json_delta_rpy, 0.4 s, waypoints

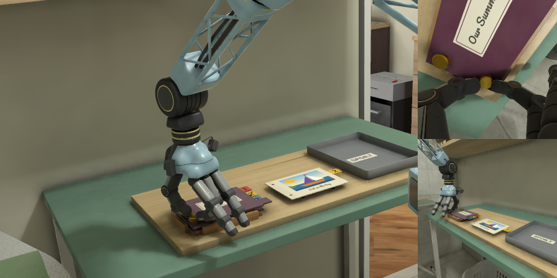R 358 628 55, 0 0 -100, -70 -72 0, 16, tips 0 -23 158, 30 111 168, 0 16 161, -30 125 157. Camera -702 654 574, 95 -6 -31, -10 -99 -9

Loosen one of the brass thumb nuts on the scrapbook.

{"arm": {"position": {"x": 0.1, "y": 0.0, "z": -0.4}, "grip": 0.20, "thumb": {"thumb_x": 0.0, "thumb_y": -5.1, "thumb_z": 0.0}, "index": {"index_x": 0.0, "index_y": 8.6, "index_z": -6.4}, "middle": {"middle_x": 0.0, "middle_y": 8.8, "middle_z": 0.1}, "ring": {"ring_x": 0.0, "ring_y": 0.8, "ring_z": 0.2}}}
